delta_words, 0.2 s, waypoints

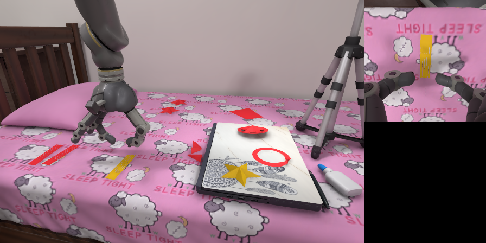R -173 285 528, 0 100 0, -96 0 29, 36, tips 0 -31 158, 30 124 157, 0 29 160, -30 124 157. Camera 930, -1 39 92, 100 2 0

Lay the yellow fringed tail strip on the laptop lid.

R right 1 down 20 away 1 ccw 1 close 1t500501500i500499500m500499500r500500501
